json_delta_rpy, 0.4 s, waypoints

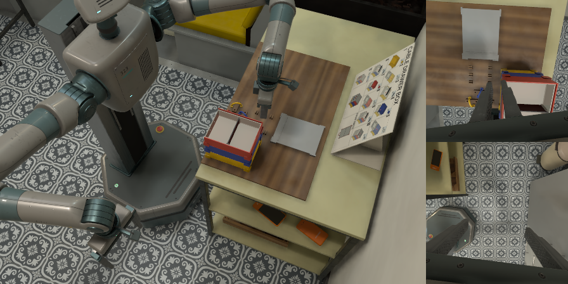R 442 -510 260, 0 0 -100, 0 -100 0, 128. L 565 142 200, 0 0 -100, 34 -94 0, 20. Base. Camera 881 -627 1439, -29 40 -87, 85 52 -4

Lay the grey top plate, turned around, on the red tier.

{"right": {"position": {"x": -0.1, "y": -0.1, "z": 0.3}, "rotation": {"roll": 0.0, "pitch": 0.1, "yaw": 0.0}}, "left": {"position": {"x": 14.5, "y": 20.5, "z": -9.8}, "rotation": {"roll": 0.0, "pitch": -0.1, "yaw": 20.3}, "grip": 0.18}, "base": {"forward": 0.0, "left": 0.1, "turn_left": 0.0}}
